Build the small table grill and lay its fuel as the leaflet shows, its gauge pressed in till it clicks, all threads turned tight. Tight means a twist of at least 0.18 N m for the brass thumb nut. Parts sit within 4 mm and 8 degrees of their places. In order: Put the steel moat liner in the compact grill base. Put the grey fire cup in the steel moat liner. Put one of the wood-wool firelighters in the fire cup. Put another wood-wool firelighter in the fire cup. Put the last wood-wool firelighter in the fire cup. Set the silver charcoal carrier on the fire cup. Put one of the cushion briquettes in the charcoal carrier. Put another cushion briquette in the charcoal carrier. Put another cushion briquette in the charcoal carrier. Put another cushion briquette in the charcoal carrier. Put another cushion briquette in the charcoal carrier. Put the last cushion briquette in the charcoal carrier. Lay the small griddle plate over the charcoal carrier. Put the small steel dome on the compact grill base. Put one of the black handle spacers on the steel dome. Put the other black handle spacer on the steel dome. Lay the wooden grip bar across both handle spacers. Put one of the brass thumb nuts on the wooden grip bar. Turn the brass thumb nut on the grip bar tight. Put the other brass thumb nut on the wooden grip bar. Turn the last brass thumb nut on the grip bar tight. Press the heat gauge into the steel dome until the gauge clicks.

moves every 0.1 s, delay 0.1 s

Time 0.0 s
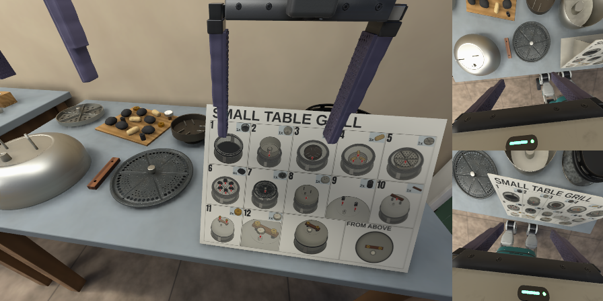C539 R517537302500600500599500490128e581484266 L433526323500600500599500490128e398483261

hold
R500498500 L500498500
R500493500e500493500 L500493500e500493500
R500485500e500484500 L500485500e500484500
R500479500e500479500 L500479500e500479500
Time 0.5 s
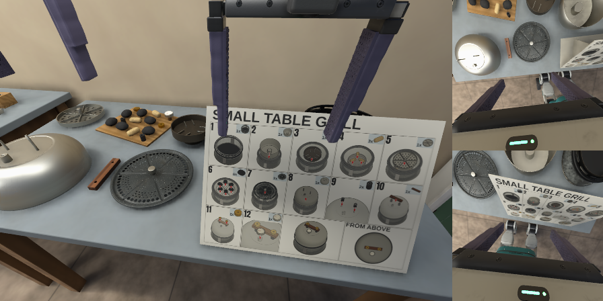C539 R517537302500600500599500490128e581485266 L433525323500600500599500490128e398484261

R500474500e499478500 L500474500e502478500
R500475500e499479500 L500475500e502478500
R500478500e500479500 L500478500e501479500
R500481500e500479500 L500481500e499480500
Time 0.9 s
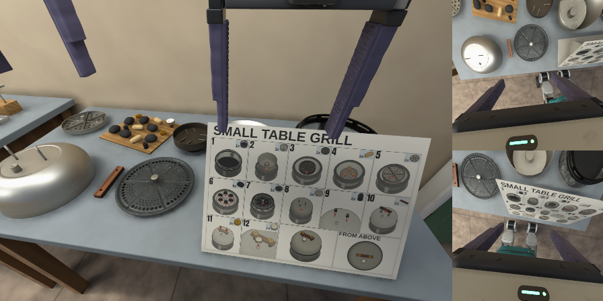C539 R517536302500600500599500490128e581485266 L433524323500600500599500490128e399484261

R500480500e500479500 L500480500e500479500
R500480500e500479500 L500480500e500479500
R500479500e500479500 L500478500e500479500
R500479500e500479500 L500479500e500479500
